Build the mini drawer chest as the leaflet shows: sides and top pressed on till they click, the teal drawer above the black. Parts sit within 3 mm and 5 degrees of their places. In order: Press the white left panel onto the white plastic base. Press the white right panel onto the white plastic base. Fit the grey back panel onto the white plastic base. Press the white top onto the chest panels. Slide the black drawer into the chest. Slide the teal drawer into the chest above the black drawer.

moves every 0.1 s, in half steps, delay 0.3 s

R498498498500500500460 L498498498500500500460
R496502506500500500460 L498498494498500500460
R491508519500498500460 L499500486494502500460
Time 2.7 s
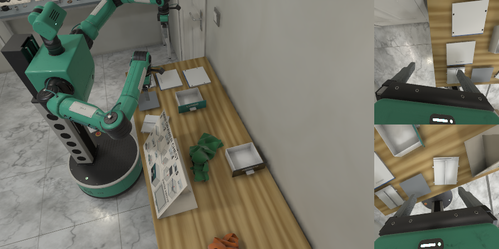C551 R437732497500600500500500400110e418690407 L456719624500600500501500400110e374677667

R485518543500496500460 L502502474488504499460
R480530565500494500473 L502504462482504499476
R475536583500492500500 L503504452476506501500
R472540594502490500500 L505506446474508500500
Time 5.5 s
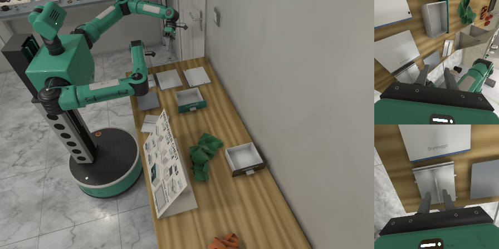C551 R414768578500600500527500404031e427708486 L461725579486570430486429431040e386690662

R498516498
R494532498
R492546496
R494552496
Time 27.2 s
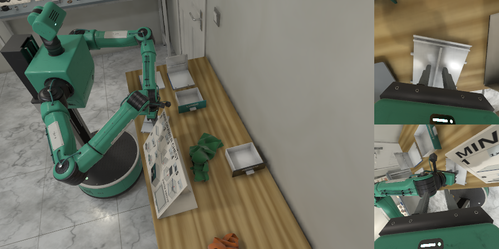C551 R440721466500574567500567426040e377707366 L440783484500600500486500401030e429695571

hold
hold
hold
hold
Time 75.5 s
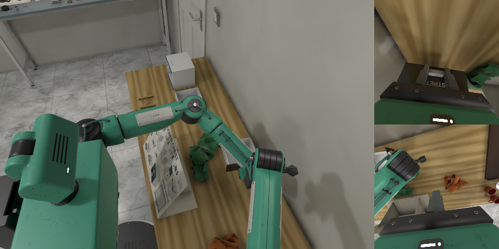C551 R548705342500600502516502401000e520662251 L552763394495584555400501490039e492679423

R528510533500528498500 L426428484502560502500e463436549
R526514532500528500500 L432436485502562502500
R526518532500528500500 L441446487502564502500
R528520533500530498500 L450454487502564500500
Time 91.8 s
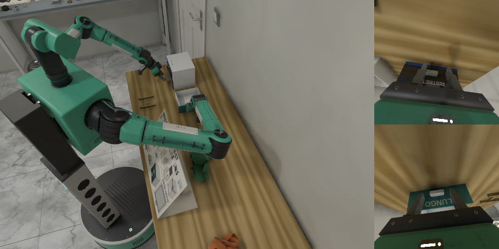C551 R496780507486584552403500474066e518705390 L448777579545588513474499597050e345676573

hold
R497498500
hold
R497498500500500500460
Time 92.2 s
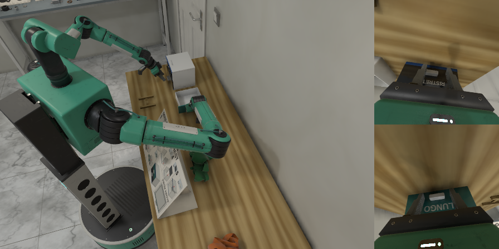C551 R496782508486584553403500474066e518706391 L448777579545588513474499597050e345676573

R497498500500500500460
R497498500500500500460
R499498498500500500461
R499496498 L499496498
R499488498 L499482498500496500500
R497476500 L499460498498492501500
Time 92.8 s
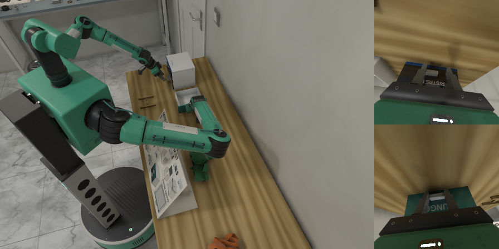C551 R496782508486584553403500474040e518706391 L448777579545588513474499597050e345676573

R497452500 L498430501500484503500
R499426498e509466496 L501406502500476503500
R499402498 L502388503498464504500e507436492
R499384498 L504380505495454506500e518428487
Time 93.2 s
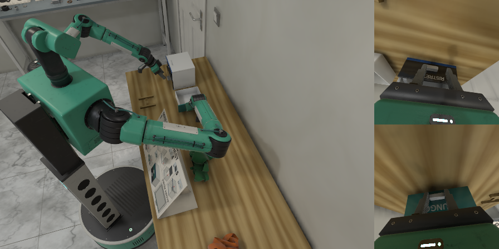C551 R496777508486584552403500474040e518704391 L448769580543589515468499595050e344671573

R499376498 L505384504495448506500
R498374501 L506394505495442506500
R490384507501504502500 L508408504493438508500
R479396516501510502500 L507422502490436507500e549456476
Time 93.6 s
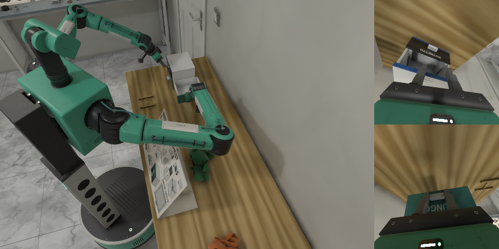C551 R496753508487584552403500475040e521693388 L449744581533591526439500579050e345656570

R461424532502520499500 L507434502492436506500e551464474
R440450547502532499500 L505442504492436503500e549474476
R421476562500544500500 L505452504491438502500e548482477
R408490571500550500500 L504458502490438503500e549488478
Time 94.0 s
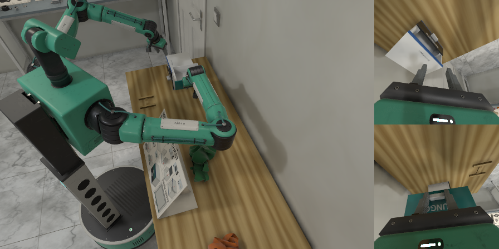C551 R492731512491584553401500483040e522686392 L451726582514594532409500541050e354646565

R404496575502552499500 L506466501491436502500e547496480
R404496575503552500500 L507470500492436499500e546502481
R402496573501552502500 L508476497490438497500e542506483
R403496571500552500500 L508480497490438497500e539510486
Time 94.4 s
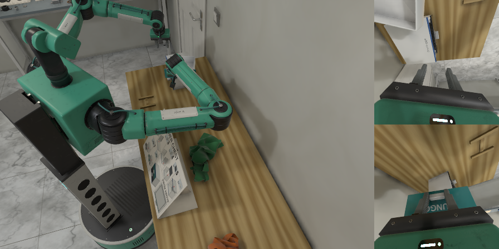C551 R474728527511584553402501520040e519685420 L453717582498596528400500493050e363642561

R403496571502552499500 L509484498492436496500e538514487
R403498571503552500500 L510490497494436495500e535514486
R403498568501552502500 L512494496492438493500e532516489
R402498566500552500500 L514498495492438493500e528520491
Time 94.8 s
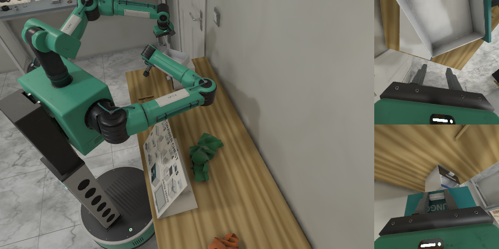C551 R453728543531584544418500557040e502686453 L456713582489598517415500447050e370643557

R402498566502552499500e364478602 L513502498494436492500e525522494
R405502564502550499500e359456589 L513508498497436492500e521520494
R416516555502544499500e368468567 L515514496498438491500e518522497
R434536542502534499500 L515520496498438491500e514522499
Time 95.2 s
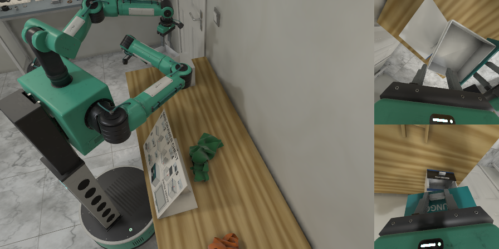C551 R432728559546585528448500585040e475684479 L459713582488599506450499413050e375645556

R459566526501522502500 L518528497498436491500e513526500
R481594512501512502500 L519538498500436490500e511524502
R497604502 L519548498501442492500
R502598499 L514550499502450493500
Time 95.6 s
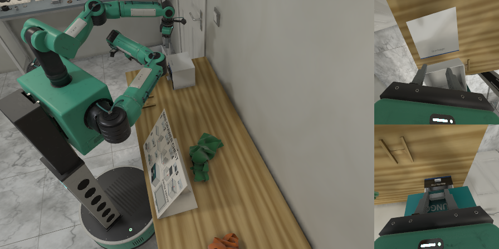C551 R417734568552584515471501596040e453681489 L461716582492600500491500400050e377648555

R500574497 L509544498502462493500
R499546496 L503530498502476496500
R499520496 L502514496500488497500
hold
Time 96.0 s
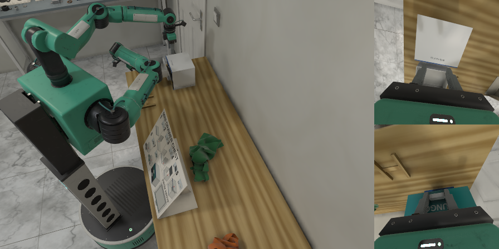C551 R416756570552584514475500597040e446693490 L465728583498600499532500405050e378652556

hold
hold
hold
hold
R502498496
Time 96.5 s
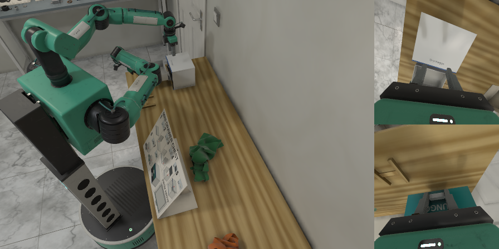C551 R416760570552585514474500597040e445697490 L466731583500600499540499408050e378655557

R504496495 L501496494
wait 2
R499498496
hold
R502498496500500497500
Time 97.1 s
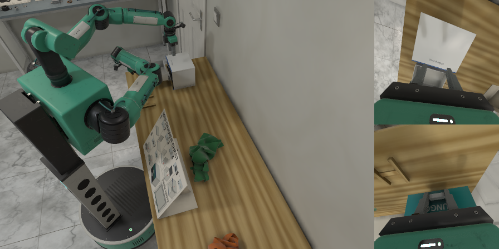C551 R416760569552585514474500597040e445696490 L466730583500600499540499408050e378654557

R506496498
R512496499
R520498500
R523498500502500499500
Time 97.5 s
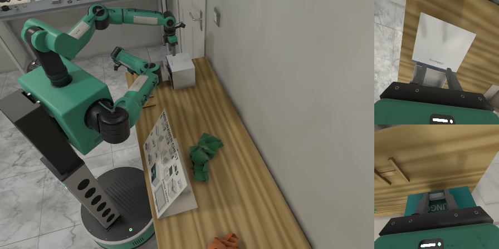C551 R416760569552584514474500597040e445697490 L466730583500600499540499408050e378654557

R524498502
R525496504
R529496506
R539498508
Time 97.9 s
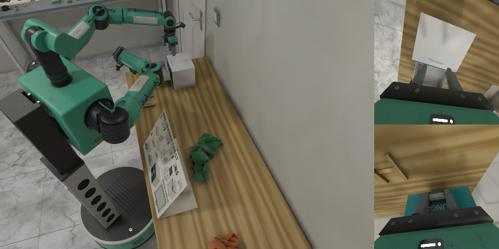C551 R420761570552584514474500597040e448696489 L466731583500600499540499408050e378654557

R553500510
R565500514
R572500516
R572500516
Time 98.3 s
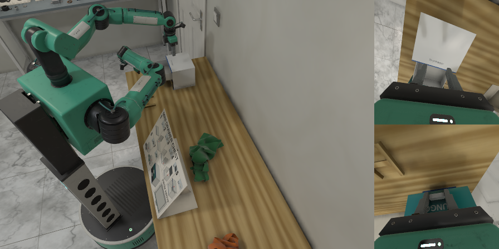C551 R428761572553584514474500597040e452696488 L466730583500600499540499408050e378654557

R571500514
R561500512
R543498508
R527498502
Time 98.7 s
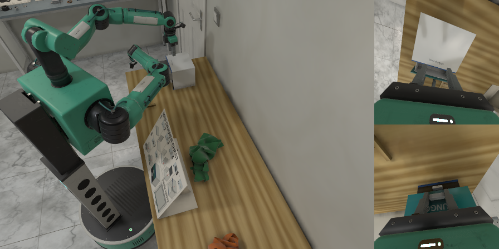C551 R444762576552584514474500597040e457695486 L466731583500600499540499408050e378654557

R512498499
hold
hold
hold
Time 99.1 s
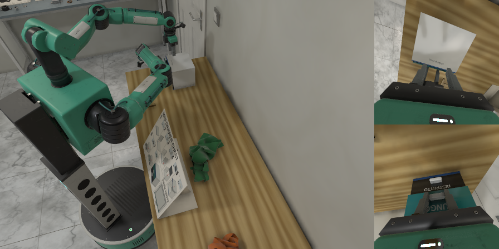C551 R452762578553584514474500597040e459695486 L466730583500600499540499408050e378654557

hold
R498498497500500500511
hold
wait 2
R502498496
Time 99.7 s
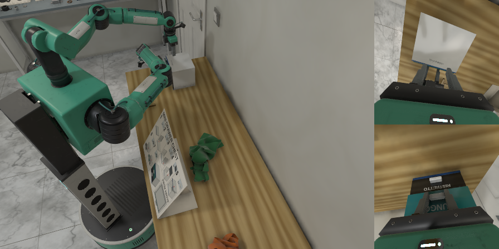C551 R452762579553584514474500597049e458695486 L466730582500600499540499408050e378654557

R503498498 L499490496
R506498498 L499480496
R509496498 L500468497
R512496499 L499458498e507484490
R513498500 L499454496
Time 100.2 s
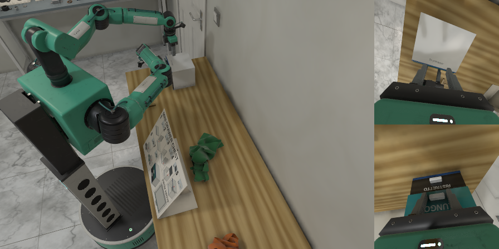C551 R453762579553584514474500597051e459695486 L466729582500600499540499408050e377654557

R513498500 L499458496
L499472496
R503496498 L500484497
R494492495 L500492497
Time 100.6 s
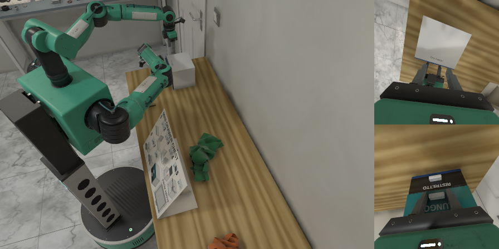C551 R455762579553584514474500597051e459696486 L466722583500600499540499408050e377650556

R480486490
R459474486
R445460484
R440448483
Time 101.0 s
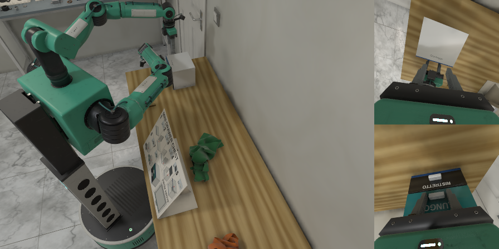C551 R455761579553584514474500597051e459695486 L466718583500600499540499408050e377648555

R441442482
R454450485
R469466488
R487482492
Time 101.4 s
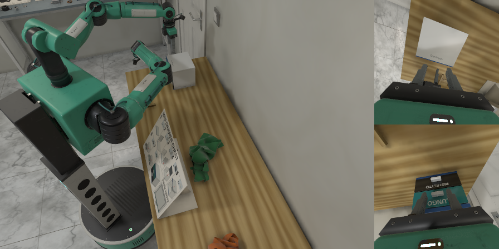C551 R443752576553584515474500597051e458690487 L466718582500600499540499408050e377648555

hold
hold
hold
hold
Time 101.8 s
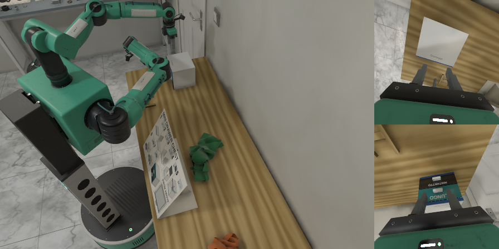C551 R437746574553584514474500597051e457687488 L466718582500600499540499408050e377648555

hold
hold
hold
hold
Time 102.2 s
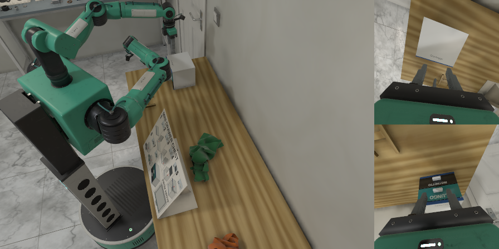C551 R437746574553584514474500597051e457687488 L466718582500600499540499408050e377648555

hold
hold
hold
hold
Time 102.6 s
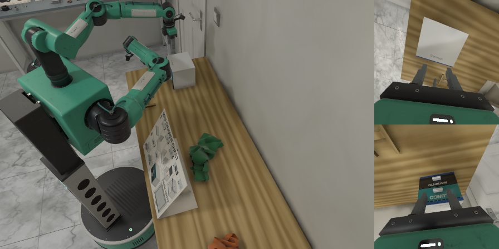C551 R437746574553584514474500597051e457687488 L466718582500600499540499408050e377648555

done
